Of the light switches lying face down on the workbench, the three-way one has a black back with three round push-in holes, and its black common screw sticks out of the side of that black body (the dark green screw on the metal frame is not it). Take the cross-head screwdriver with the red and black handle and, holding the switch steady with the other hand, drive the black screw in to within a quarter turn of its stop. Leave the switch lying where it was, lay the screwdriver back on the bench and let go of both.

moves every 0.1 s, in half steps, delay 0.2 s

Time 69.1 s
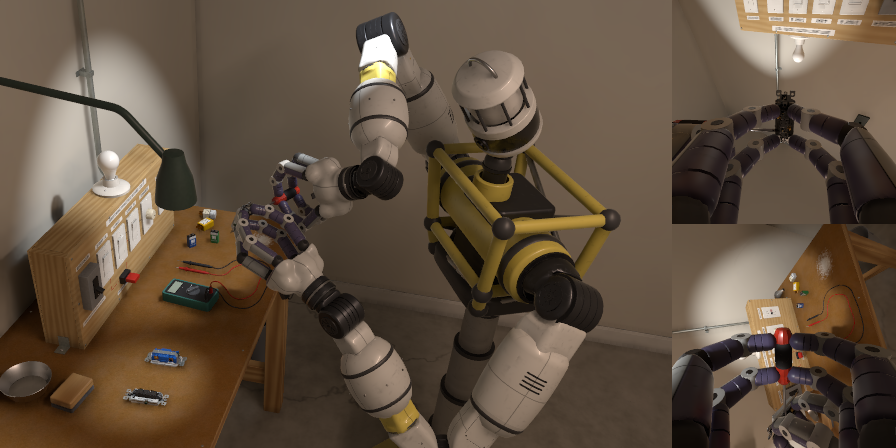C532 R480719635432550553539586469018t530477709i529521709m471518709r471481709e540626697 L459721601427463558438500421011t530517732i529481734m471481735r471521734e593838517

R499500497499500497500i502476486m502480488r502522486
R498500499495500494500i502476486m502480488r502522486
R498498499491500489500i502476486m502481488r502522486
R498496499488500482500i502476486m502480488r502522486
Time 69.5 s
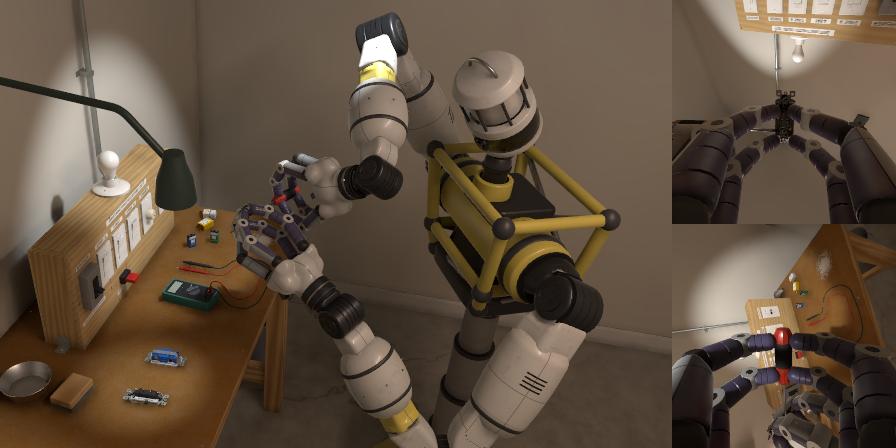C532 R480719634433552552541585467018t530477709i529521709m471518709r471481709e539626698 L459721601427463557438500421011t530517732i529481734m471481735r471521734e593838517

R497496498484500477500i502476486m502480488r502522486
R496498499479500474500i502476486m502481488r502522486
R496498502477500470500i502476486m502480488r502522486
R496496502475500469500i502476486m502480488r502522486
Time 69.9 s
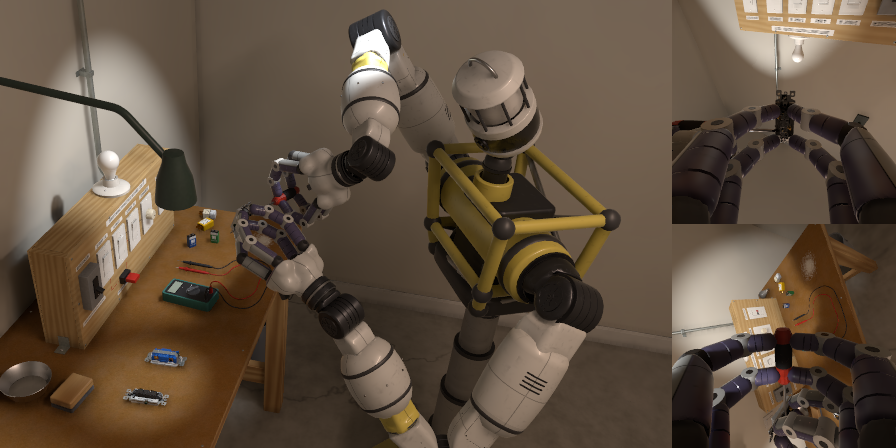C532 R480719634442568545553574458018t530477709i529521709m471518709r471481709e533628709 L459721601427463557438500421011t530518732i529481734m471481735r471521734e593838517

R496496499475500469500i502476486m502480488r502522486
R494498501475500469500i502476487m502480488r502522486
R494498501475500469500i502476486m502481488r502522486
R494498501475500469500i502476486m502480488r502522486
